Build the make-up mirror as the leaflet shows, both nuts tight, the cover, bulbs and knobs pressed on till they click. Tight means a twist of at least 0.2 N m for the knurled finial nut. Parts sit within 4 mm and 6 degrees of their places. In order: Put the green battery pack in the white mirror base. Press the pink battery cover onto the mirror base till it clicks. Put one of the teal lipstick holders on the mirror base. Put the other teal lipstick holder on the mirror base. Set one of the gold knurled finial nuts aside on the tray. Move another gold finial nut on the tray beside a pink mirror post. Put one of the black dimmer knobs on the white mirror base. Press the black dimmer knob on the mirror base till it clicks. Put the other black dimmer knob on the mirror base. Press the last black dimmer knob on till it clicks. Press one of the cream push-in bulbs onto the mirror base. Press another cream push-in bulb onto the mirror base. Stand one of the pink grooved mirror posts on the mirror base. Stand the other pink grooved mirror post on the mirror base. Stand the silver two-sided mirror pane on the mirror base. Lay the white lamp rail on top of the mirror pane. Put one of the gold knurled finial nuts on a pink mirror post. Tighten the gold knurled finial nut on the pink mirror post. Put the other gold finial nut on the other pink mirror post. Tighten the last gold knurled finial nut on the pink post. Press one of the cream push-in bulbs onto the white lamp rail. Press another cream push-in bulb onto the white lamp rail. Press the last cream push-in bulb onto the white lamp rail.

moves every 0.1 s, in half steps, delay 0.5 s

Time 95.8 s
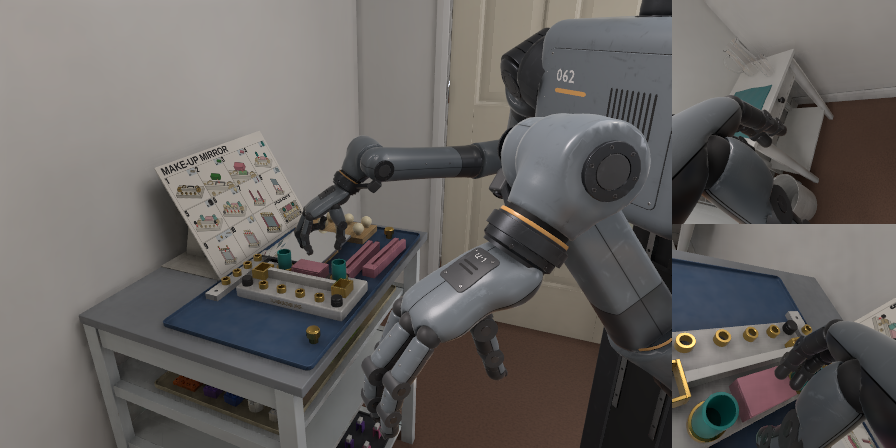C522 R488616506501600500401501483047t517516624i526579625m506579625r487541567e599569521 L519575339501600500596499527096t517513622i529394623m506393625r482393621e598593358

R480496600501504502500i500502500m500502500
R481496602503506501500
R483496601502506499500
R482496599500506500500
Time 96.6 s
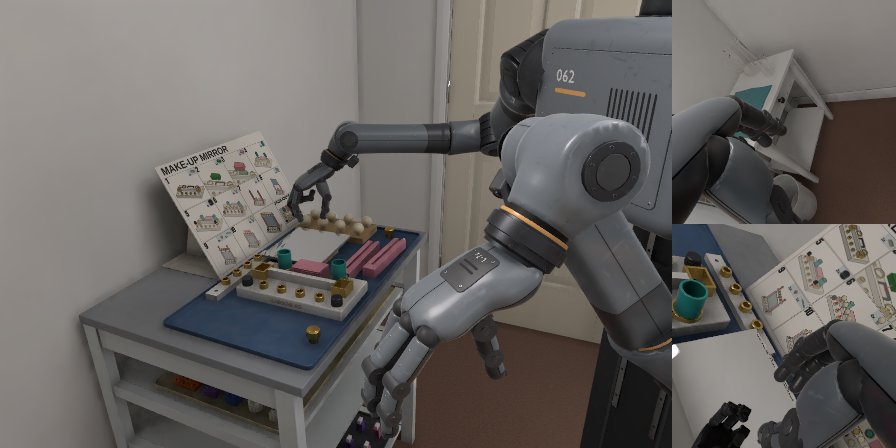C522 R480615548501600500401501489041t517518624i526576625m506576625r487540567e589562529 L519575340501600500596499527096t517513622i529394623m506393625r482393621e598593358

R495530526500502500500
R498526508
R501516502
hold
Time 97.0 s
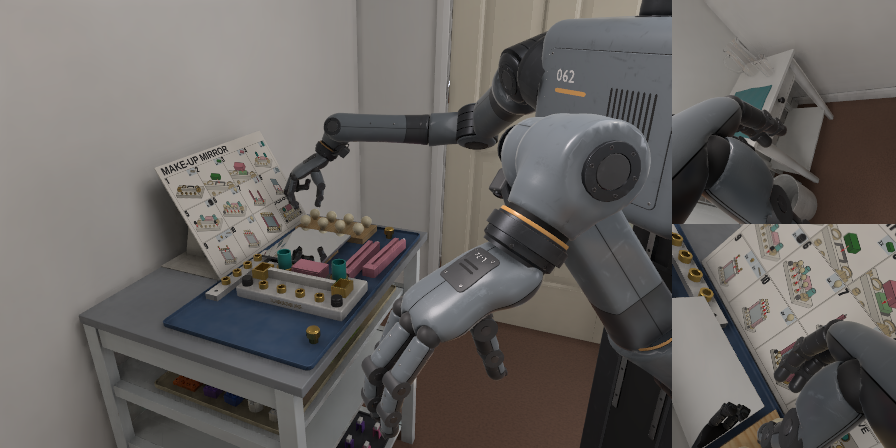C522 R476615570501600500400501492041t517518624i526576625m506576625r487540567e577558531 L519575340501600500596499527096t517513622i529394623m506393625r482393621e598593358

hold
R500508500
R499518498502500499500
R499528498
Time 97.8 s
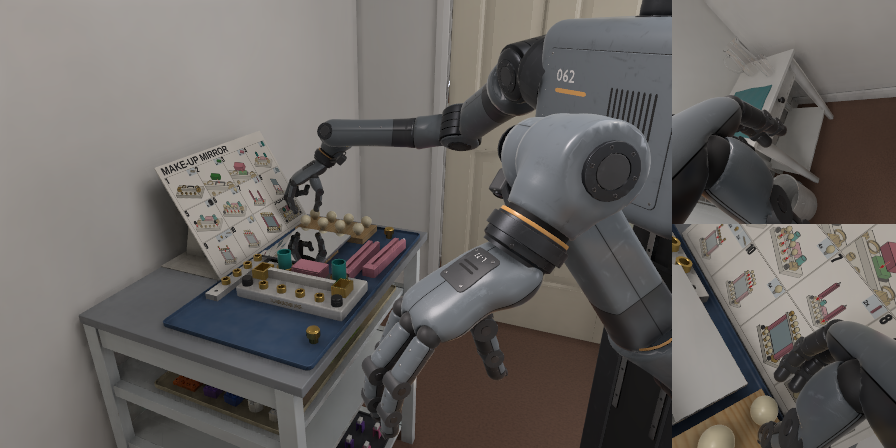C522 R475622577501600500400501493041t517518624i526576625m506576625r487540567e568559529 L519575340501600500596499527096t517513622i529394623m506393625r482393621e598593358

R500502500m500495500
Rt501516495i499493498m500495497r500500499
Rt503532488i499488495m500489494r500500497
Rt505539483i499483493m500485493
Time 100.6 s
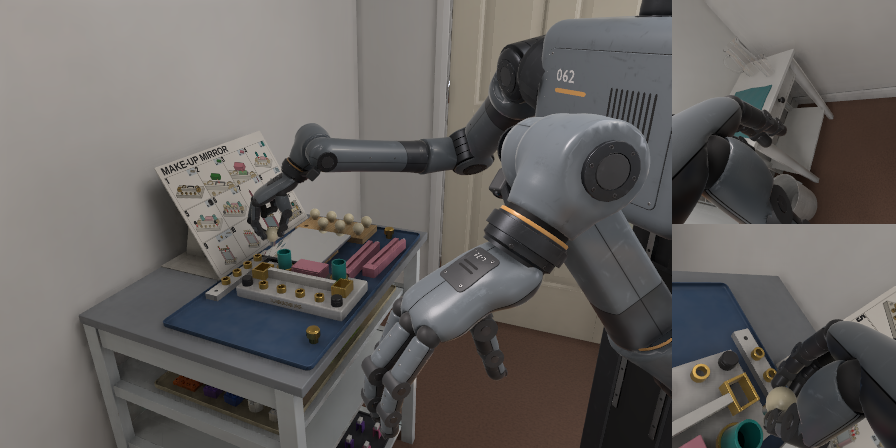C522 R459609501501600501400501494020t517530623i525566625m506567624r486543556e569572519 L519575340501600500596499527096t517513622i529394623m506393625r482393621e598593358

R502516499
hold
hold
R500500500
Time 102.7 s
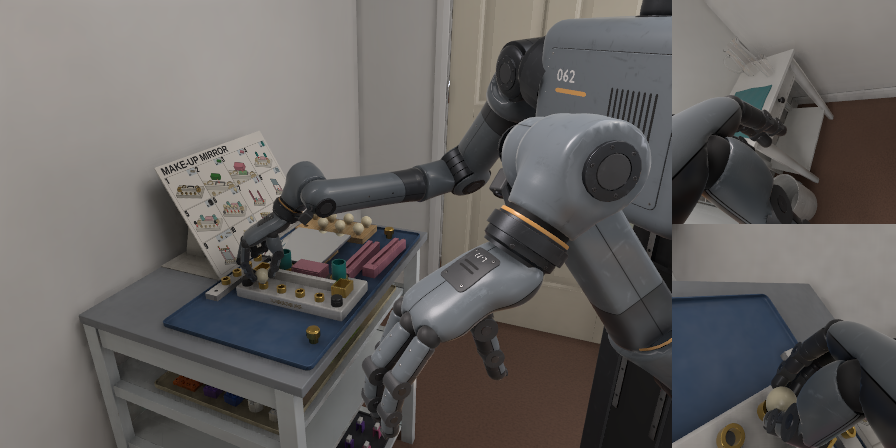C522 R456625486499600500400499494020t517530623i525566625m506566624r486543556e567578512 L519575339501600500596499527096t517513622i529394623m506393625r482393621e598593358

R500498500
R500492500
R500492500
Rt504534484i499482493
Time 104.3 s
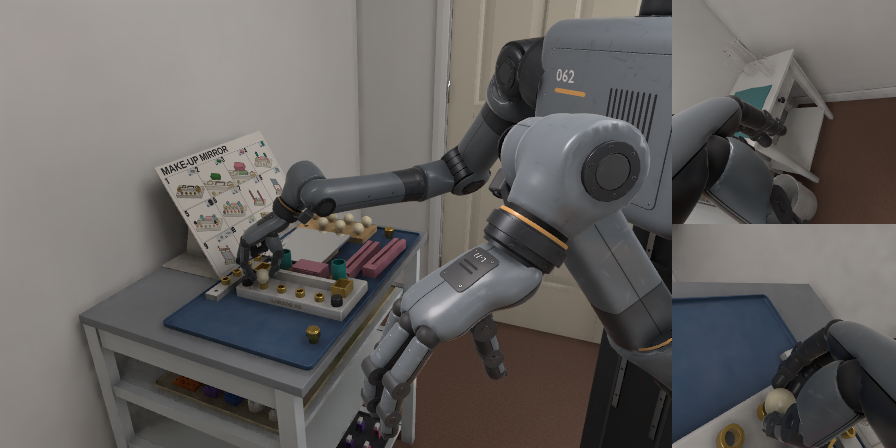C522 R456624486499600500400500494023t517527624i525567625m506568625r486543556e567578512 L519575339501600500596499527096t517513622i529394623m506393625r482393621e598593358

R514464540r500499505
R524476565r500500504
R531490584
R534496594
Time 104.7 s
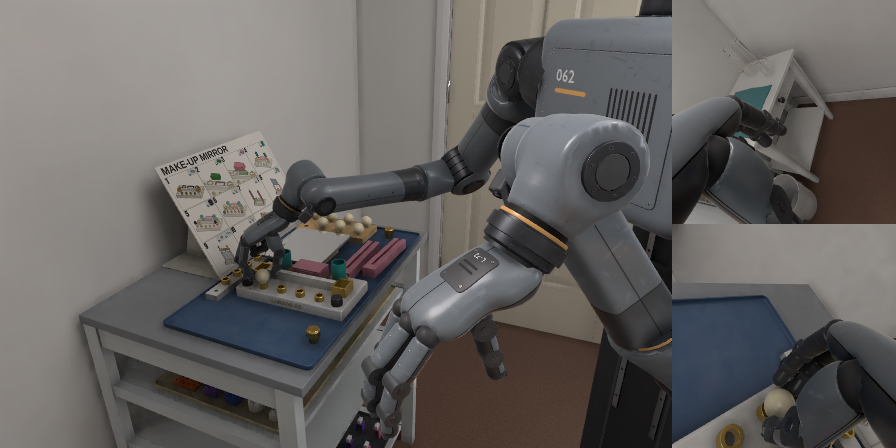C522 R456623486500600500400500494033t517522624i526572625m506573625r487542558e567578512 L519575340501600500596499527096t517513622i529394623m506393625r482393621e598593358

R534496596
R535498598
R535498598
R536498597
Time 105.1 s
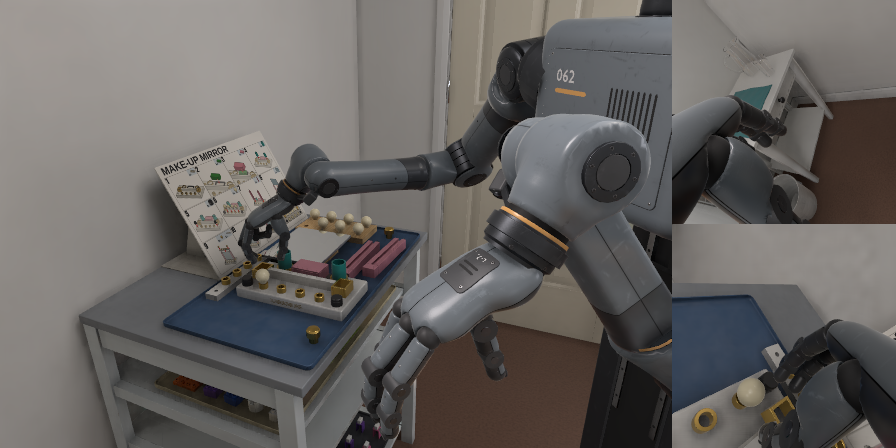C522 R459617495500600500400500494041t517518624i526576625m506576625r487540565e571575517 L519575339501600500596499527096t517513622i529394623m506393625r482393621e598593358

R535496595
R534496596501500497500
R534496596
R535498595
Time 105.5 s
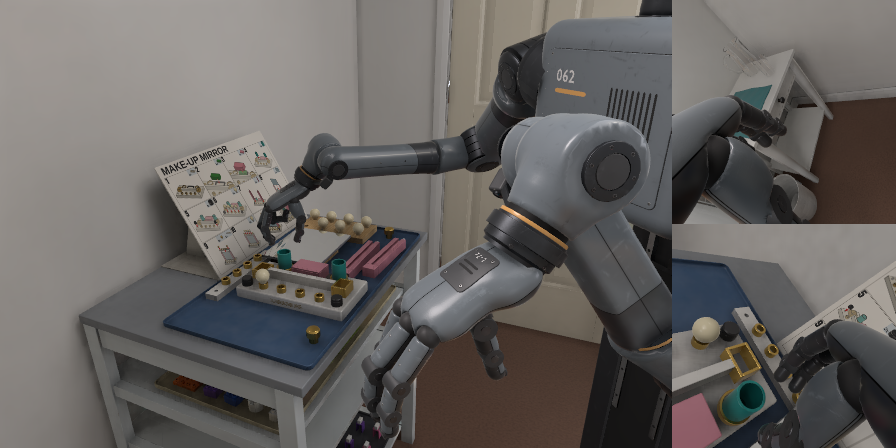C522 R467616516500600500400500494042t517518623i526576625m506576625r487540566e580569524 L519575340501600500596499527096t517513622i529394623m506393625r482393621e598593358

R536498597
R535496595
R532500590
R524516572
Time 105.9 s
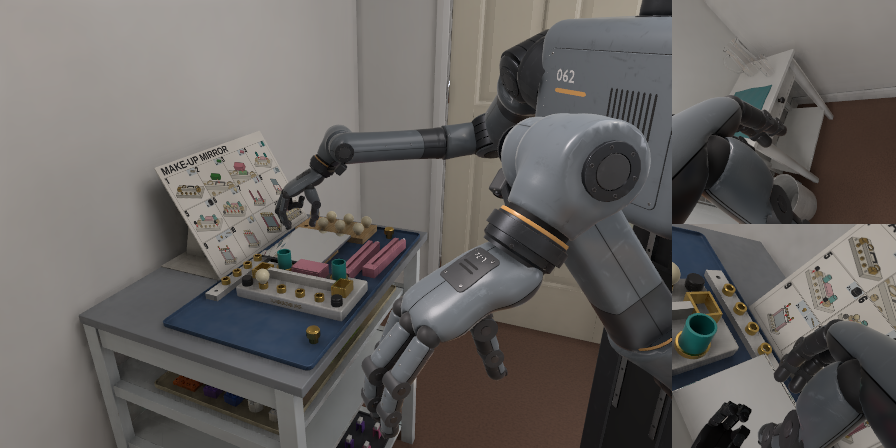C522 R475615537500600500400500493042t517518624i526576625m506576625r487540566e587562529 L519575340501600500596499527096t517513622i529394623m506393625r482393621e598593358

R517530548
R510532524
R503526510
R501514502
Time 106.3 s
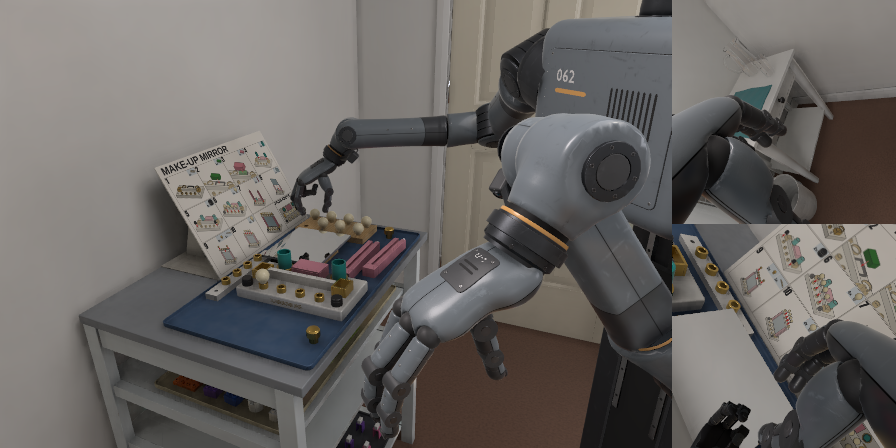C522 R484615561501600500400501493042t517518624i526576625m506576625r487540566e589557532 L519575340501600500596499527096t517513622i529394623m506393625r482393621e598593358

hold
hold
hold
R500508500
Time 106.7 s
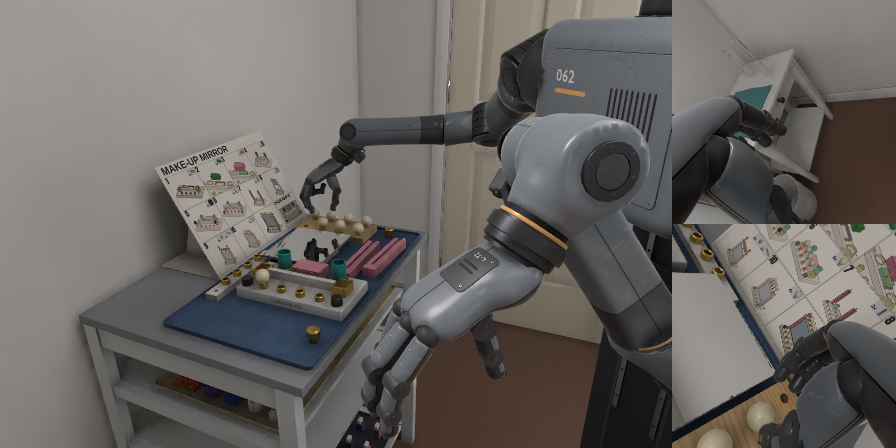C522 R487620570501600500400501493042t517518624i526576625m506576625r487540566e587558532 L519575340501600500596499527096t517513622i529394623m506393625r482393621e598593358

R503518501
R503528501
R500532500t500504500i500497500m500497500
R500528500t500509500i499492500m500491500
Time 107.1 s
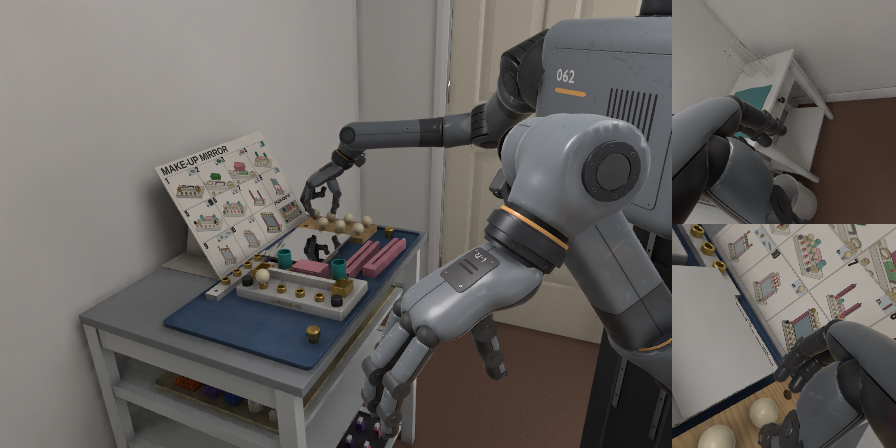C522 R487622570501600500400501493042t517518624i526576625m506576625r487540566e586559531 L519575340501600500596499527096t517513622i529394623m506393625r482393621e598593358

R502520499t500512500i499488500m500488500
R501510497t500506500i499494500m500494500
Rt501509498i500496499m500496498r500500499
Rt503524491i499490496m500490495r500500497
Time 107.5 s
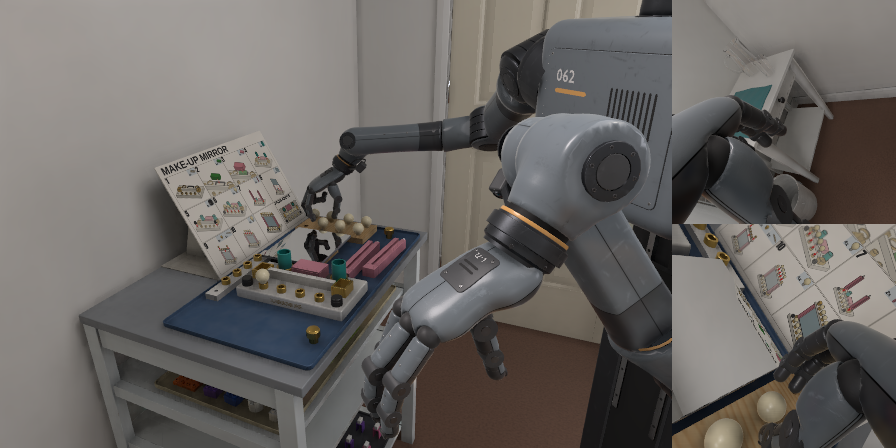C522 R487627571501600500400501493042t517518624i526576625m506576625r487540566e586560530 L519575340501600500596499527096t517513622i529394623m506393625r482393621e598593358

R501502502t505537484i499482494m500483492
Rt505536483i498481493m500483492r500500497
Rt504537483i498479493m500481492r500500497
R498498501
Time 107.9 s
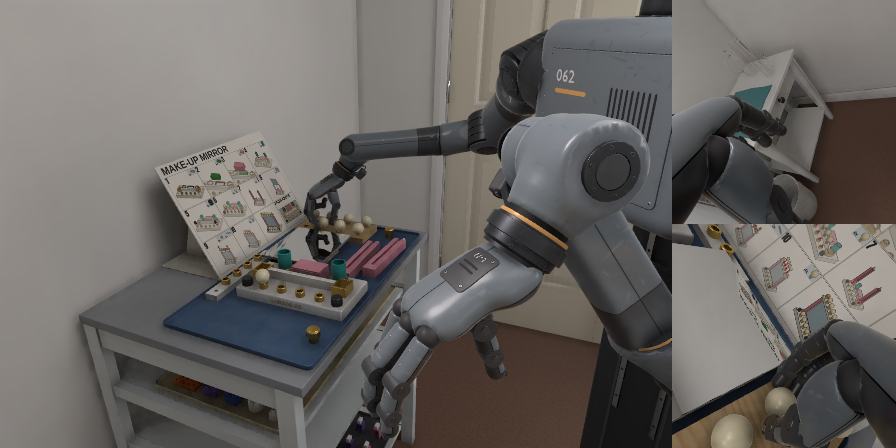C522 R487630570501600500400501493024t516526624i525567625m506567625r487540566e584562529 L519575339501600500596499527096t517513622i529394623m506393625r482393621e598593358

R500486500t505536483r500500497
R499470498
R496452489500496500500r500501497
R494440474500486500500
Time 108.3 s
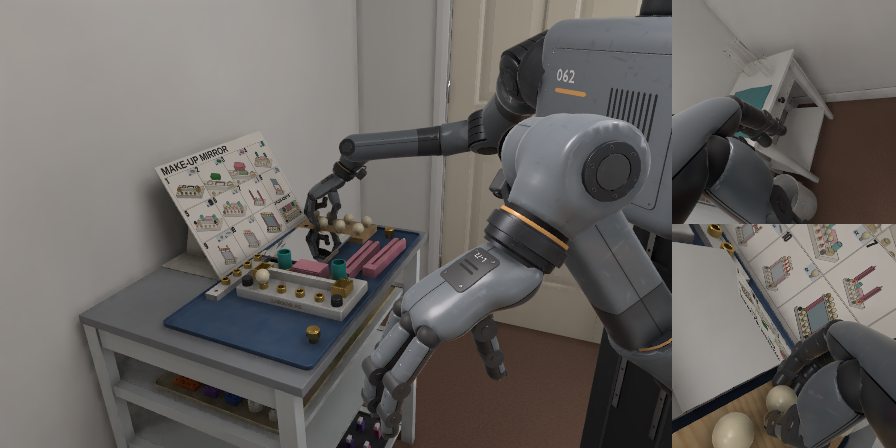C522 R487630570501600500400501493020t517530623i525567624m506566624r487540563e584562529 L519575339501600500596499527096t517513622i529394623m506393625r482393621e598593358

R487448443500470500500
R480464412500456500500r500501498
R474478397500448500500
R474484392499446498500
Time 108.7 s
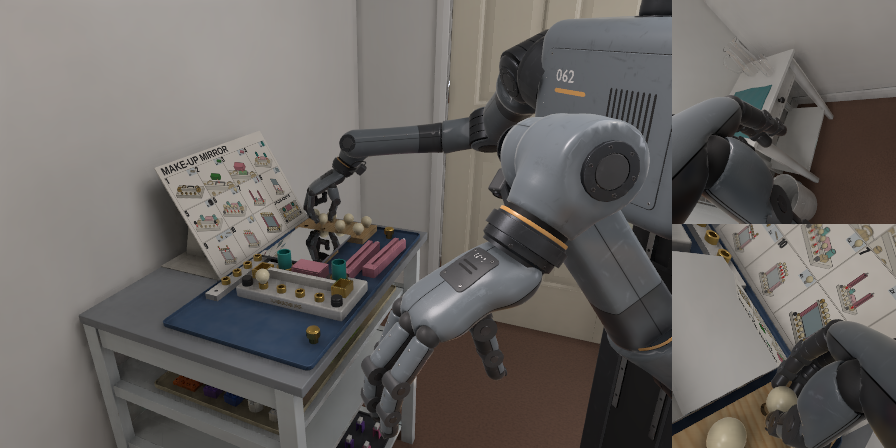C522 R487626570501600500400501493020t516529623i525566624m506566624r487540560e585561530 L519575340501600500596499527096t517513622i529394623m506393625r482393621e598593358

R474486392499444498500e468492505
R474486392498444501500e463492504
R475486391497444499500
R475486391499446498500
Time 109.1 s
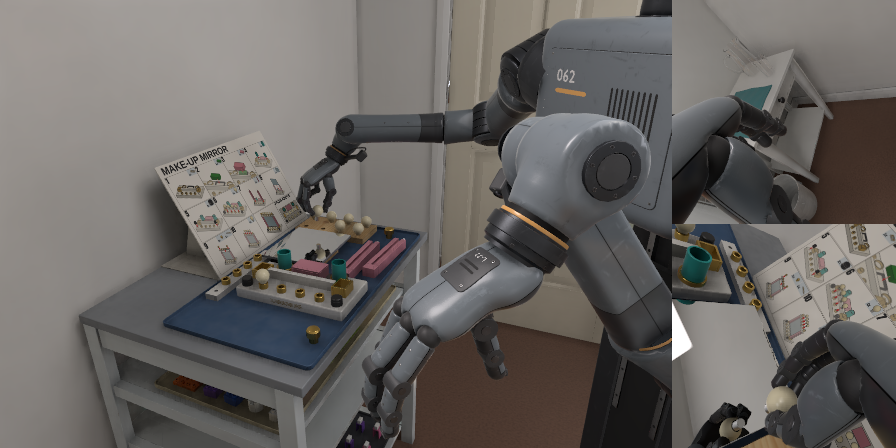C522 R484616556501600501405501468020t516529623i525566624m506566624r487542557e587557532 L519575340501600500596499527096t517513622i529394623m506393625r482393621e598593358

R474486392500446500500
R474486392498444501500
R475486394497446499500
R475488394499446498500
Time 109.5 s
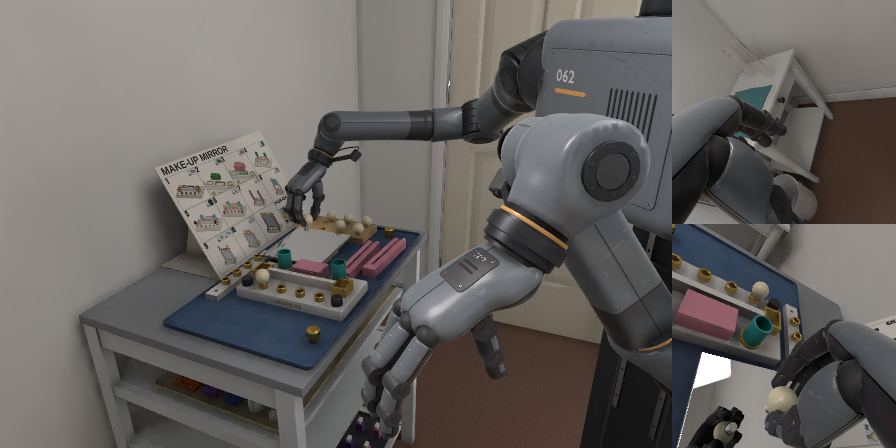C522 R478613532500600501427501432020t516529623i525566624m506566624r486542556e581556533 L519575340501600500596499527096t517513622i529394623m506393625r482393621e598593358

R476498396500448500500
R477510402498450501500
R484534426498464501500
R490552455500478500500t507536483i498481493m500482492r500501500
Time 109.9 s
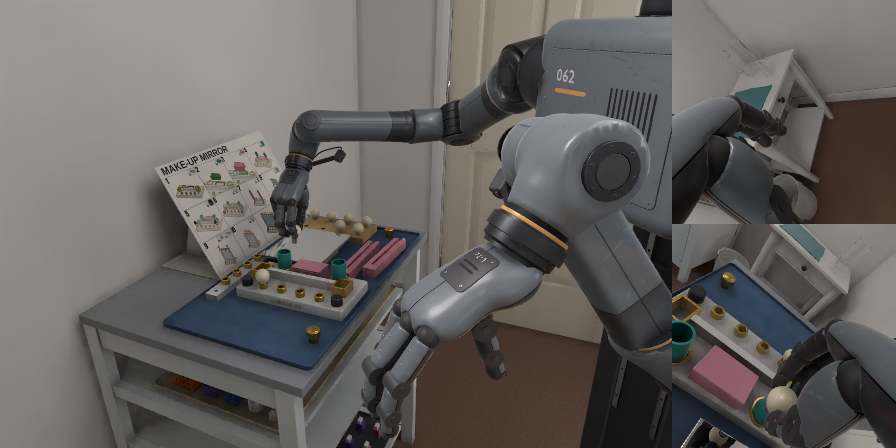C522 R472610508500600501462501408020t516529623i525566624m506566624r486542556e568556531 L519575340501600500596499527096t517513622i529394623m506393625r482393621e598593358

R496548481500490500500
R499532494
R502516499t506534485i499482494m500484493
R500504500500500500500t505527490i499486496m500487496
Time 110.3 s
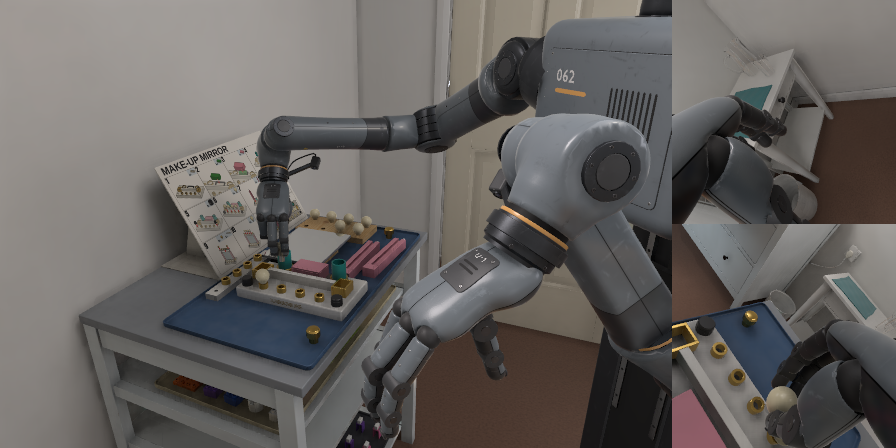C522 R467611486500600500500500400020t516529623i525566624m506566624r486542556e552558524 L519575339501600500596499527096t517513622i529394623m506393625r482393621e598593358

R500500500t505526491i499487496m500488496
Rt504526490
Rt504525491
R500500500504500500500
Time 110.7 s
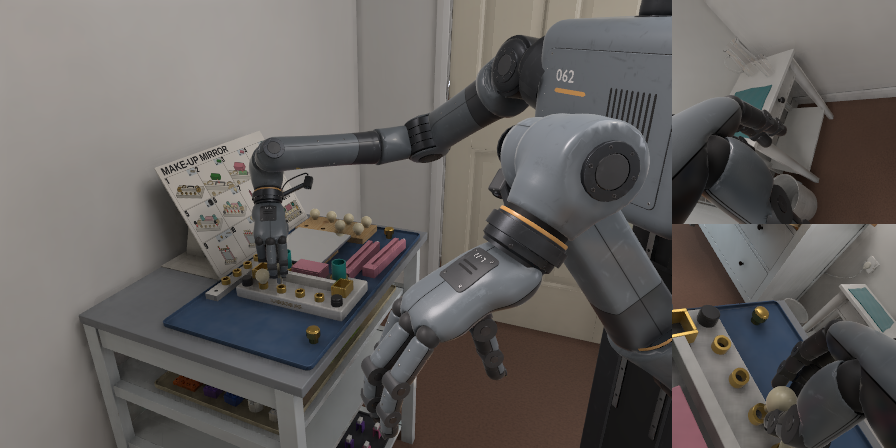C522 R466620482501600500506500400020t516529623i525566624m506566624r486543556e547562519 L519575340501600500596499527096t517513622i529394623m506393625r482393621e598593358

R499504498510500497500t503526490m500488495
R498506497513500495500
R498508497514500496500
R499514498
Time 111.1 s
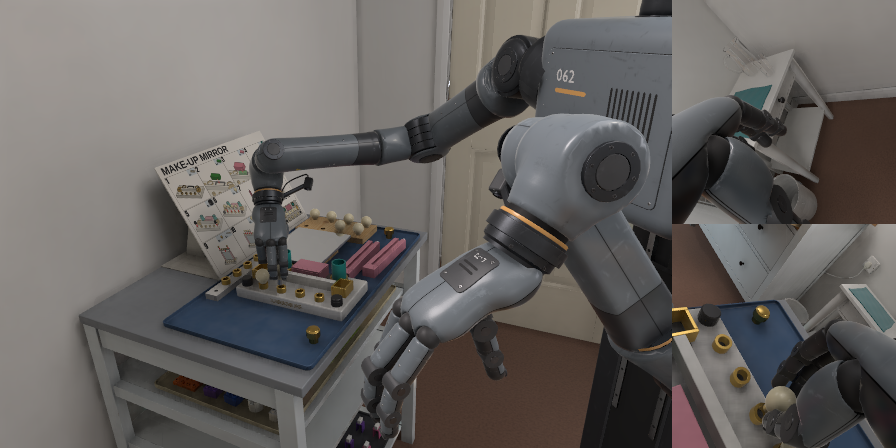C522 R466620482501600500507500400020t518529623i525566624m506565624r486543556e547562518 L519575339501600500596499527096t517513622i529394623m506393625r482393621e598593358

R502516499
R502510499
R500504500
hold
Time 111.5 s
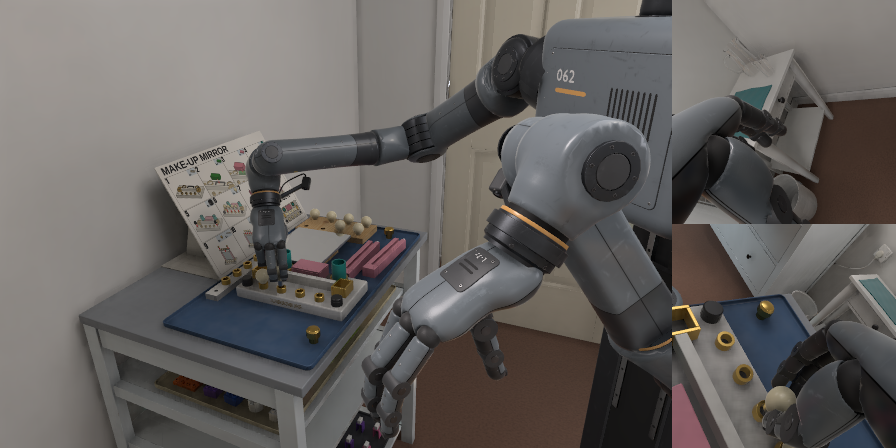C522 R466621482503600508507508401020t518529623i525566624m506565624r486543556e545561518 L519575340501600500596499527096t517513622i529394623m506393625r482393621e598593358

hold
R502508499
R500516500t502527489i499486495
R500518500
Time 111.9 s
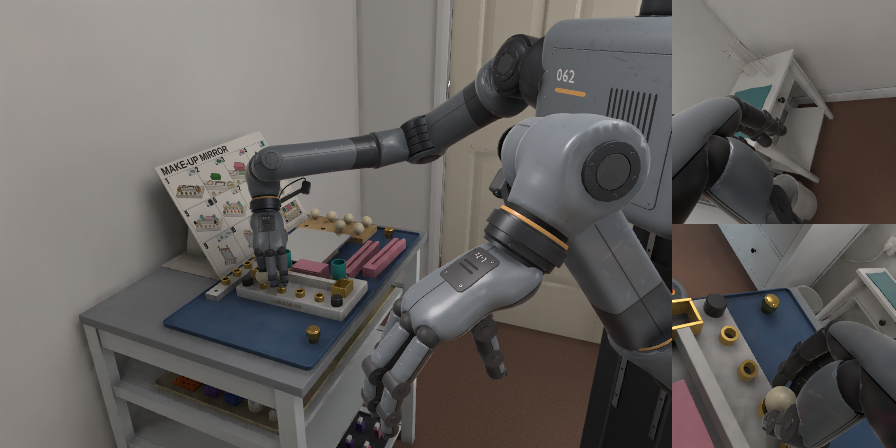C522 R466624482503599510507510401020t518529623i525566624m506565624r486543556e545562517 L519575340501600500596499527096t517513622i529394623m506393625r482393621e598593358

R500524500t503531487i499484494m500486494
Rt504535485i499483495m500485494
Rt505538483i499482494m500483493
R502510499
R502500499t505538482
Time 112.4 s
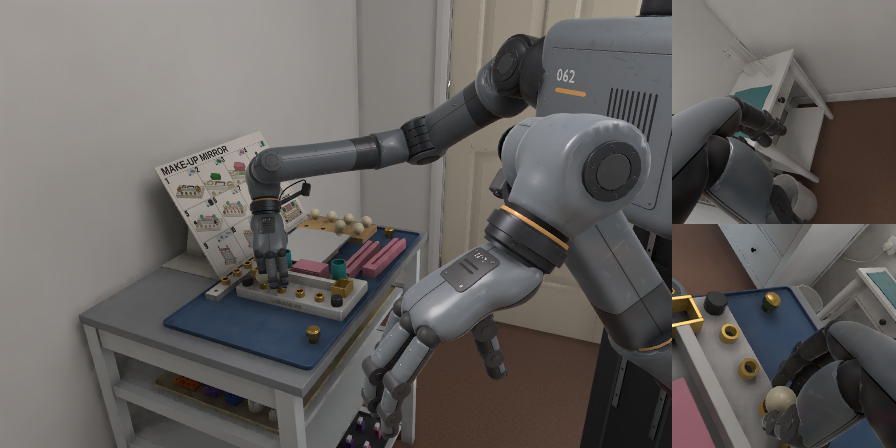C522 R466625482503599510507510401020t517529623i525566624m506565624r486543556e545562516 L519575340501600500596499527096t517513622i529394623m506393625r482393621e598593358

R501494497m500483492
R501488497499500498500
R501488497
hold
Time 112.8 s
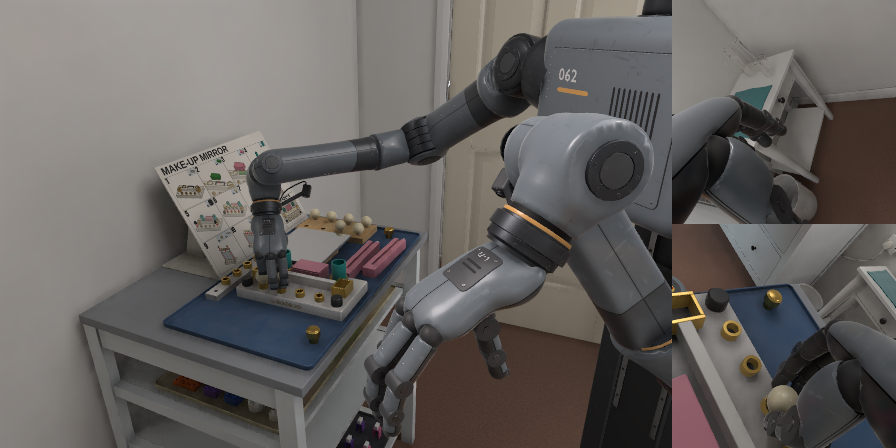C522 R466626482503599510507510401019t517529623i525564624m506564623r486543556e544562516 L520575340501600500596500527096t517513622i529394623m506393625r482393621e598593358

Rt505536483
hold
Rt504528489i499486495m500487494
R501492497t501510498i500495499m500495499
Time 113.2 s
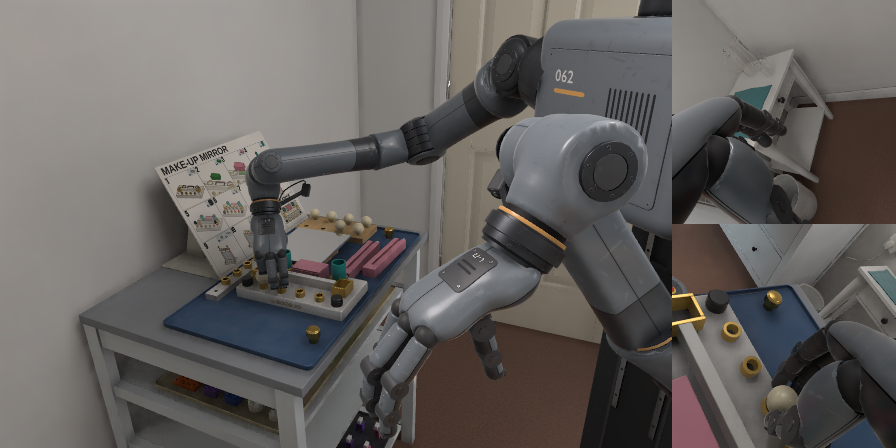C522 R466625482504599511507510401019t516530623i525565624m506565624r486543556e545562517 L519575340501600500596499527096t517513622i529394623m506393625r482393621e598593358

R499496498t500499500i500501500m500501500
R499498498500500500500t500499500i500501500
Rt500499499i500502499m500502499
Rt500499500i500502500m500502500
R501500502t500494500i500505500m500505500r500499502
R501490502t500493500i501507500m500506500r500499505
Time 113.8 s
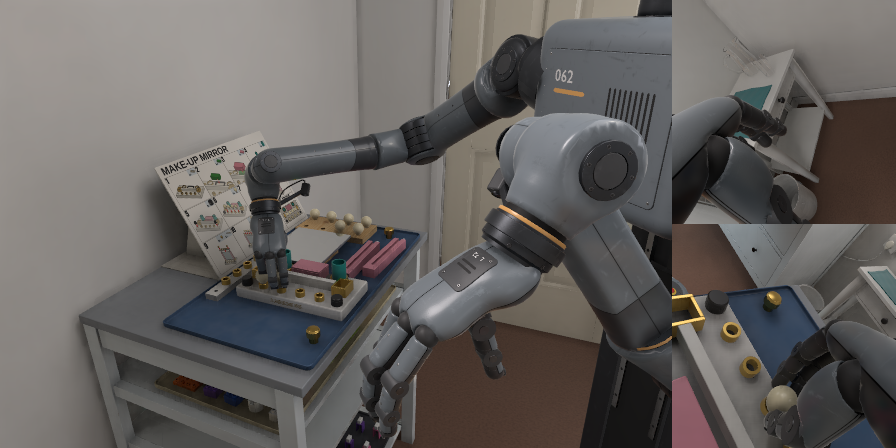C522 R466625482504599511507510401020t517529623i525566624m506565624r486543556e545562517 L519575340501600500596499527096t517513622i529394623m506393625r482393621e598593358

R502476503t500496500i500504500m500503500r500499505
R504456511500504500500t500495500i500505500m500505500r500499505
R508446525500510500500t500497501i500501500r500499505
R516458555498520501500i500501500r500499504
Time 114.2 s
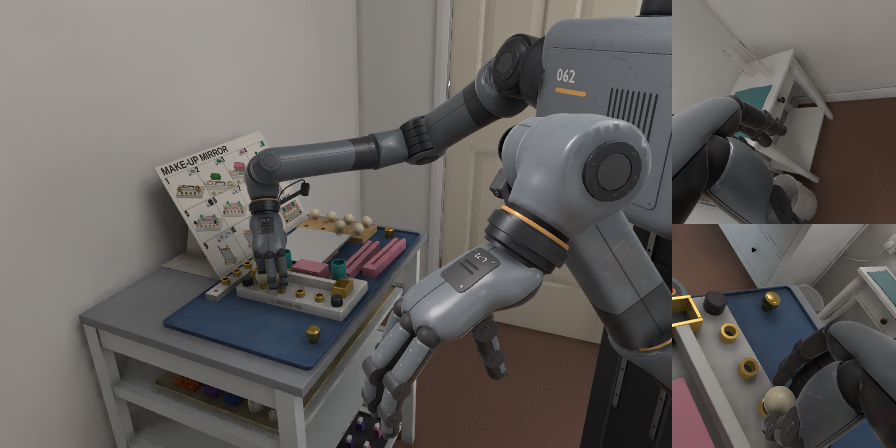C522 R466625482504599511507510401025t517526623i526569624m506568624r486543556e544562516 L519575339501600500596499527096t517513622i529394623m506393625r482393621e598593358

R524480584498530501500r500499503
R527496600499536503500
R528504602498538504500
R528506602497538502500
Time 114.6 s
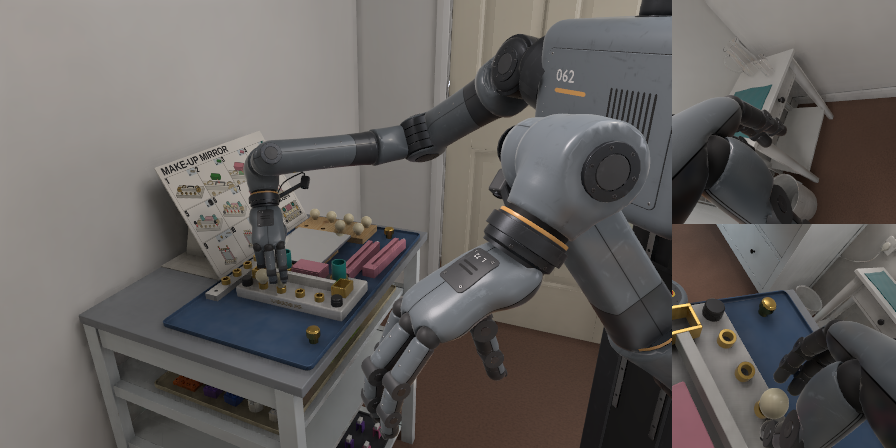C522 R466618484504599510504510401039t517519623i526576624m506574624r487541562e546559520 L519575339501600500596499527096t517513622i529394623m506393625r482393621e598593358

R528506602499538503500
R528506602499538503500e552486521
R528508602499538503500
R528508602499538503500
